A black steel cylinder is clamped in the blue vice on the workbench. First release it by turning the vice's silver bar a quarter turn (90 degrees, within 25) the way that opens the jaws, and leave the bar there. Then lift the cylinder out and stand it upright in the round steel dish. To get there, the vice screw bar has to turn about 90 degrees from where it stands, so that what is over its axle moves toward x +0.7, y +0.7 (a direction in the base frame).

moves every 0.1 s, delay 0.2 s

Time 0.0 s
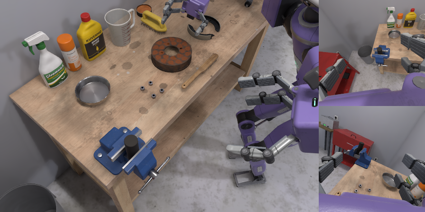C556 R517667451451507413413483547128e601671569 L536613316418550530535501594128e629655293

hold
R499501495501500499500 L499504500499501501500
R497502489502501498494 L497511500497502503494
R496502486502501498500 L497513499497502503500
R498502487502500498500 L498509499498501502500
R499501492501500498500 L499505501499501502500
R498500497501502499500 L499504502499501502500
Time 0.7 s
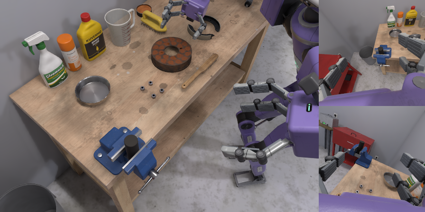C556 R516668445451511413413484547122e595656567 L535618315417548530537506593122e629660292

R497501496501502499500 L499505500499501501500
R498501493501500499500 L499505499499501501500
R498501492501500499500 L499505500499501501500
R497501495501501498500 L499505501498501501500
R497500497501502499500 L499505500498501502500
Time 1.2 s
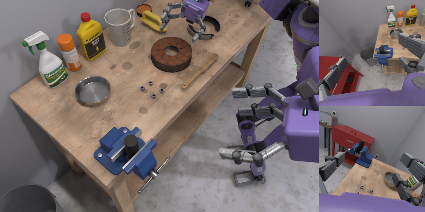C556 R515668442450513414414485548122e591645564 L534620316417546530538509592122e630664292

R498501496501501499500 L499505500
R498501494501501499500 L499505500499501501500
R498502494502501498500 L499505500499501501500
R497501492502501498494 L498507500498501502495
R496502487502501497500 L497511500497502503500
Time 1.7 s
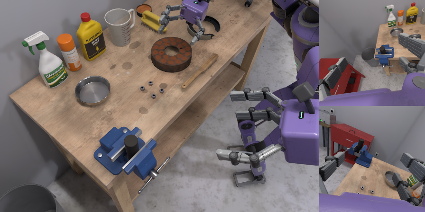C556 R513669439448516416414487550122e587641562 L534623316416545530540513591122e630667292

R495504483503502497500 L496515500496503504500
R493504482504503497500e478492487 L496517500496503505500
R494504482504502496500e478494486 L496517500496502505500
R493504479504502495494e475492483 L496518500495503505495
R489505467505504493500 L494528500493505508500
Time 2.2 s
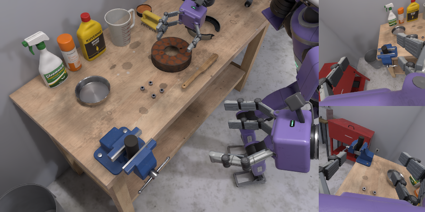C556 R510670430447524419415489552116e577637556 L532631316414540531542523588117e631677293

R486507455508505491495 L491539500491507510495
R484508450509506491500 L489544499490507511500
R484508450509506491495 L490544500489507512495
R485508452508506490500 L491542502489507512500
R485507452508506490494 L491542501489508512495
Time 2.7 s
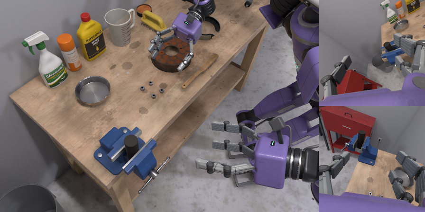C556 R503674407445543428419494558100e554626531 L527651316411529535545546577101e634700299

R485507451508506491500 L491543500489508512500
R485507450508506491495 L490543500489507512495
R484507451508506490500 L490542501489507511500
R484506452508506491495 L491542502489507511495
R484507452508506491500 L491542501489507512500
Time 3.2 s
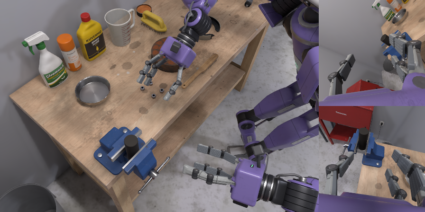C556 R493679378448565445426499567087e543613494 L521677317411516543540573556089e635721312

R485507454507506491497 L490543501489507512495e492527527
R488506461506505493500 L490543500489507511500e490523525
R490505470504504495500 L491543501489507511495e489519522
R493503478502503496500 L491542502488507512500
R495502486502502497500 L491542502488507512496
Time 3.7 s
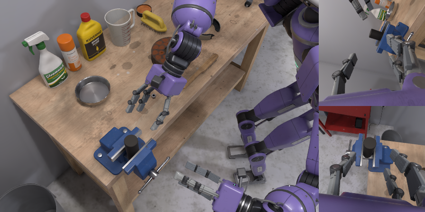C556 R487682358454578458432500573080e541617462 L517699317415507552529589536074e631735326

R497500493 L491542501489507511500
L491539501490506510497
R500500500 L493532501491505509500
L495524501493504507500
L496519500494503504500
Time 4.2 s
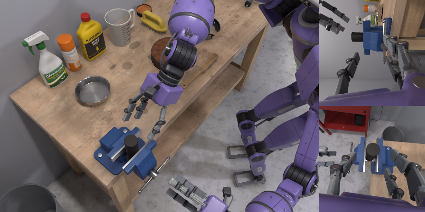C556 R486683354455580460433500574080e541619457 L512720318421500561512598515067e623740333

L497514500496502503500
L498507500
L500502500499500500500
L500500500
hold
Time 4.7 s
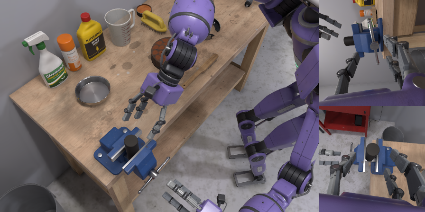C556 R486683354455580460433500574080e541619457 L510727318423500564507599509067e621740333

L499500501500500500495
L496500503
L491500507500500500486
L483501513e488503508
L478501517500500500478e484503510
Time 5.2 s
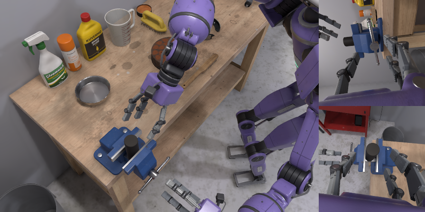C556 R486683354455580460433500574080e541619457 L508727320423500564507599508067e619740334

L477501518
L480500516
L486501512
L492500507
L496500503
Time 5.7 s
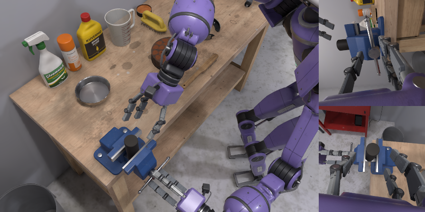C556 R486683354455580460433500574080e541619457 L497727328423500564507599508045e612741338

L499500501500499500497
L500500500
L500500499500500500460
L500500499500500500460
L500500500500500500460
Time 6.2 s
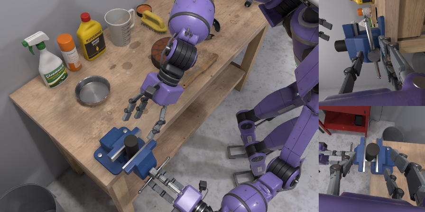C556 R486683354455580460433500574080e541619457 L496727329423500564507599508043e611741338

L500500500500500500462
hold
hold
hold
hold
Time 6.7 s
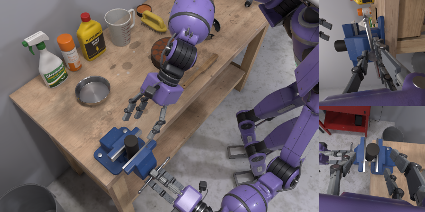C556 R486683354455580460433500574080e541619457 L496727329423500564507599508019e612741338

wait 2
L500499499508500493500
L500500499518500485500
L500500499523500480500
L500500499526500478500
L500500498528500477500e500498497
L500500498529501475500
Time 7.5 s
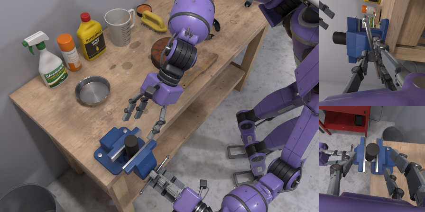C556 R486683354455580460433500574080e541619457 L496728328423500564529589536019e613740336

L500501499530501475500
L500501499530501475500
L500501499529501476500
L500501499527501478500
L500501499524501481500e500498498
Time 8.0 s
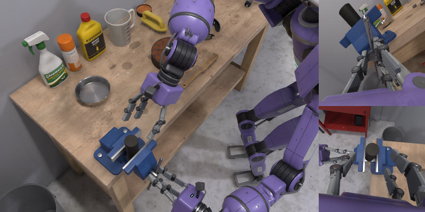C556 R486683354455580460433500574080e541619457 L496728328423500563560533573019e614739334

L500501499520501484500
L500500499512500491500
hold
hold
L500500500500500500500
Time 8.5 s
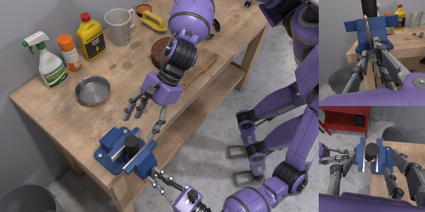C556 R486683354455580460433500574080e541619457 L496729328423501564563488577019e615738332

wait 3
R498504498500500500497 L500500500500500500540
R495510495500500500493 L500500500500500500540
R491517491 L500500500500500500540
R487522488500500500490 L500500500500500500540
R487524486 L500500500500500500540
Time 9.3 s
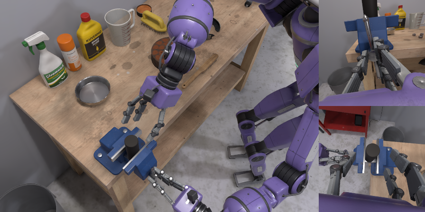C556 R484687351455580460433500574078e540623454 L496729328423501563563488577021e615738332

R488522488
R491515491
R495509495499500501460 L501500500
R498504498499500501460 L504500497
R499501500500500500460e501499499 L508500493500501501500
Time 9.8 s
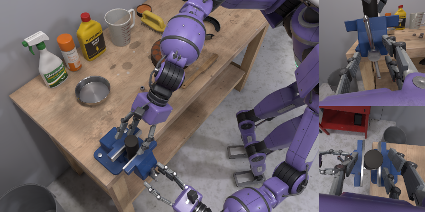C556 R478697346455580459433500574055e539633447 L496729328423501563563488577061e616738332

R500500500500500500460e501497497 L515500486
R501500498500500500490 L522500480
R501500498500500500490 L528500476
R501500498500500500490 L530499475
L526500478
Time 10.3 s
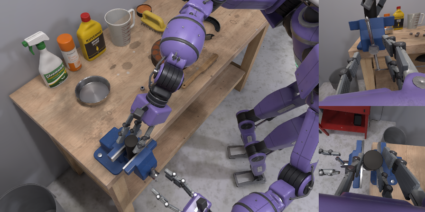C556 R478697346455580460433500574041e540633446 L506729319423500564563489577061e622737329

L520500483
L513500489
R501500499 L508500492
hold
L501501499
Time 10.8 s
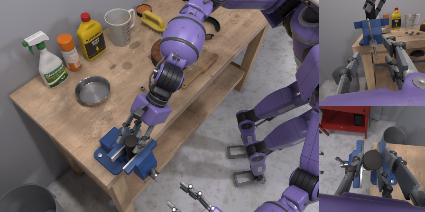C556 R478697346455580460433500574041e540633446 L516728311423500564563489576061e628735326

hold
hold
R501494498
R501487498
R501474499
R501461499
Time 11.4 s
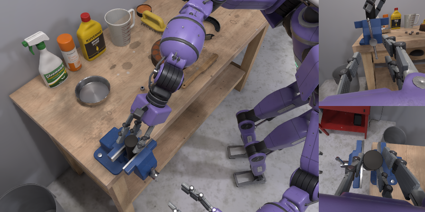C556 R478697346456581461433500574041e540633446 L516729311423500564564489576061e628735326

R503452500
R503456501e505482502
R499458502e505483503
R496462507498501500500e503486506
R487471522499504501500e500487515
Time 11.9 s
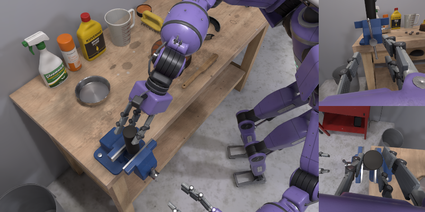C556 R478679346456581461433500574041e542626447 L516729311423500564564489576061e628735326

R479484537499506502500e495489524
R474492545499507501500e493493530
R473494546500507500500e494496528
R474495544500507501500e495496525
R476496543500507501500e496497525
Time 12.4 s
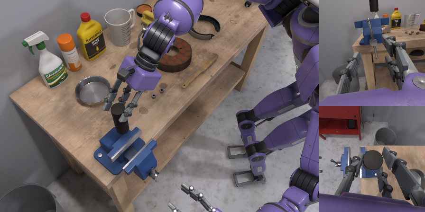C556 R466672364452580465441500581041e540622458 L516729311423500564564489576061e628735326

R476496544500507500500e496500524
R475495545500508501500e496500522
R474495545499508501500e497500522
R476496543499507501500e497500519
R476498543500507501500e497503517
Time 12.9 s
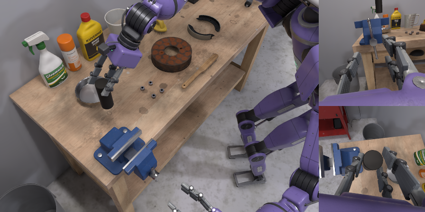C556 R451672388447580472453500588041e537622471 L516729311423500564564489576061e628735326

R477500541500507501500e497504515
R477503541500507501500e496507514
R478506540500506501500e496508513
R480514538500506500500e495511511
R482518532500506501500e497510510
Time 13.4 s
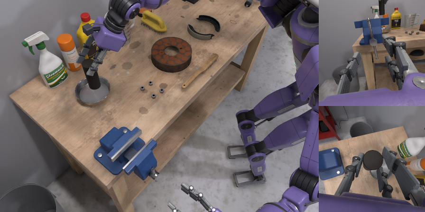C556 R437676412444580479465500594041e536627480 L516729311423500564564489576061e628736326

R486525525500504501500e496512508
R491530518500503501500e496514508
R496531510e497513506
R501527503e497513501 Le500500500
R503517499500500500500e498508501
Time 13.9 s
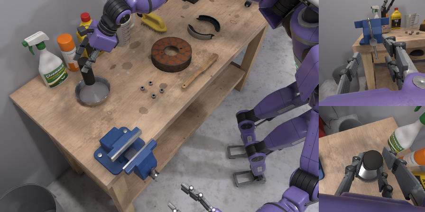C556 R428694424442580483472500596041e533635484 L516729311423500564564489576061e628735326

R503509499e500503501
R503500500
R502495500
hold
L501499500
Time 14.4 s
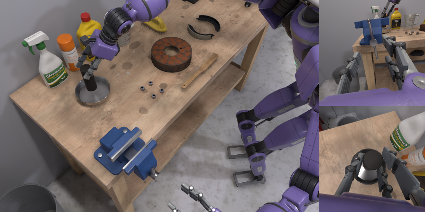C556 R429699424442580483472500596041e532638484 L516729311423500564564489576061e628735326

hold
hold
R503494500
R503493500
hold
hold
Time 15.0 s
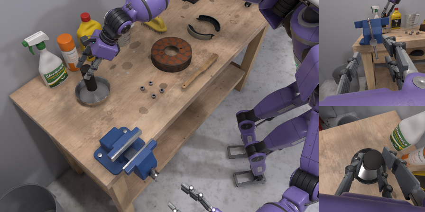C556 R429699424442580483472500596041e532638484 L516729311423500564564489576061e628735326

hold
R502500500
R502505500
R502512500
R502514501
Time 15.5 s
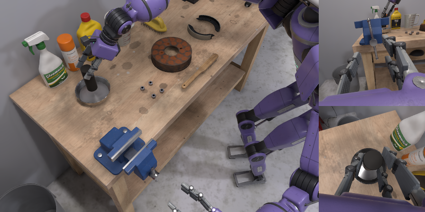C556 R429701424442580483472500596041e532638484 L516729311423500564564489576061e628735326

R502512501
R502506500
R502502500
R502500500
R502499500
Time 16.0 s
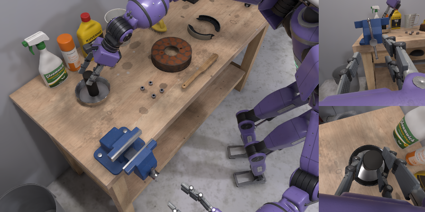C556 R429709424442580483472500596041e531642484 L516729311423500564564489576061e628735326

R502499500
hold
hold
R501501500500500500519
R501499500500500500527
hold
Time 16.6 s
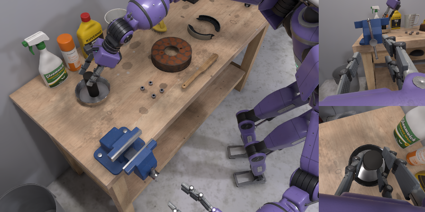C556 R429709424442580483472500596041e531643484 L516729311423500564564489576061e628735326

hold
hold
R500501501
R503496501e501494502
R506489502500500500505e502488506
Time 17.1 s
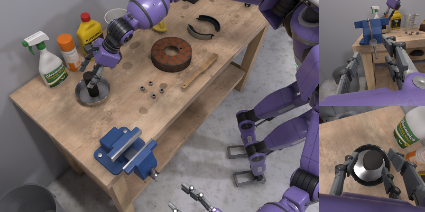C556 R429709424442580483472500596068e531643484 L516729311423500564564489576061e628735326

R511478503e505481511
R517471505500500499510e508475516
R520464506e511471519
R521460506500500500509e512471519
R519466505e511477516
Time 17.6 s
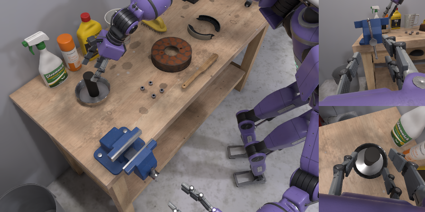C556 R436696426442580483472500596078e535631491 L516728311423500564564489576061e628735326

R515473504e509483512
R509481502e506488506
R506490501
R502495501
hold
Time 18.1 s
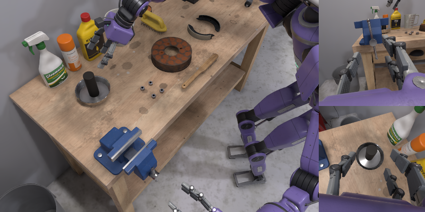C556 R444683428442580483472500596081e539622497 L516729311423500564564489576061e628735326

R500500500
hold
hold
hold
hold
